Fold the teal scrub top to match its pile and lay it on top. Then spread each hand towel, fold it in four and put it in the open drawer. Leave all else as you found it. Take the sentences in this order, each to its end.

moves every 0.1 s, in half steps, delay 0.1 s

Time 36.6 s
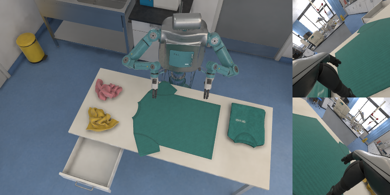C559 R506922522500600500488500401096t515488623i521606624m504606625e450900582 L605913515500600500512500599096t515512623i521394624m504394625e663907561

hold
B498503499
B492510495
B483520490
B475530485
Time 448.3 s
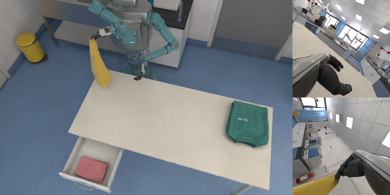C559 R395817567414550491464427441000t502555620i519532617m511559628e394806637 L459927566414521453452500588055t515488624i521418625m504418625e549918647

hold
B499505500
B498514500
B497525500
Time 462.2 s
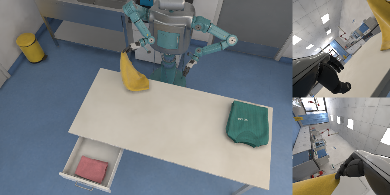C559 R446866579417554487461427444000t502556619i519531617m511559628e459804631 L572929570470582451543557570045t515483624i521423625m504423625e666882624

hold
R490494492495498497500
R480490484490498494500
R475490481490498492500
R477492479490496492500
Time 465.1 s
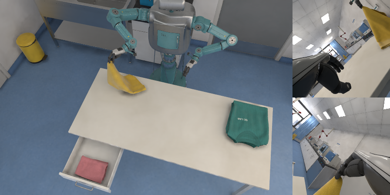C559 R421866553445571456437430466000t501557619i519531617m511559628e423829641 L572929570470582451543557570045t515483624i521423625m504423625e666882624

hold
hold
hold
hold
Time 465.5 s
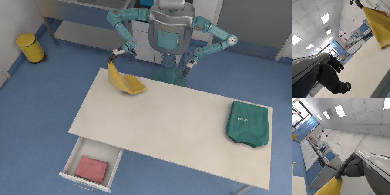C559 R421866553445571456437430466000t501557619i519531617m511559628e423829641 L572929570470582451543557570045t515483624i521423625m504423625e666882624

hold
hold
hold
hold
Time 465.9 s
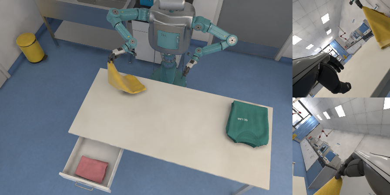C559 R421866553445571456437430466000t501557619i519531617m511559628e423829641 L572929570470582451543557570045t515483624i521423625m504423625e666882624

hold
hold
hold
hold
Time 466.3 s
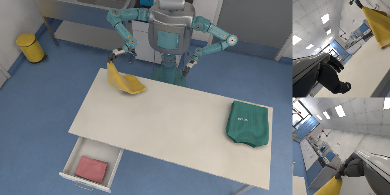C559 R421866553445571456437430466000t501557619i519531617m511559628e423829641 L572929570470582451543557570045t515483624i521423625m504423625e666882624

hold
hold
hold
hold
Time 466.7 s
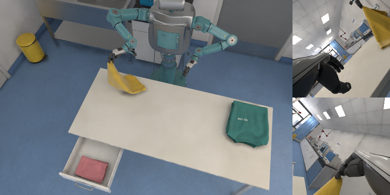C559 R421866553445571456437430466000t501557619i519531617m511559628e423829641 L572929570470582451543557570045t515483624i521423625m504423625e666882624

hold
hold
hold
hold
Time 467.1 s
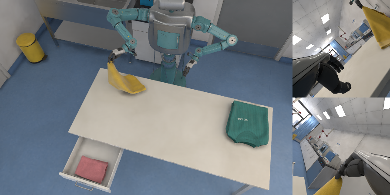C559 R421866553445571456437430466000t501557619i519531617m511559628e423829641 L572929570470582451543557570045t515483624i521423625m504423625e666882624

hold
hold
hold
hold
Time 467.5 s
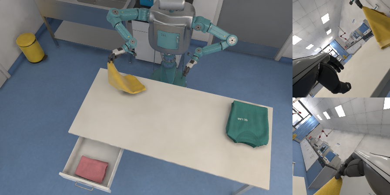C559 R421866553445571456437430466000t501557619i519531617m511559628e423829641 L572929570470582451543557570045t515483624i521423625m504423625e666882624

hold
hold
hold
hold
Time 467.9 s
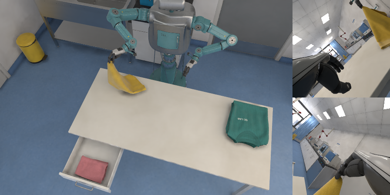C559 R421866553445571456437430466000t501557619i519531617m511559628e423829641 L572929570470582451543557570045t515483624i521423625m504423625e666882624

hold
hold
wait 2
R500496498497498497500
R499492496494496491500
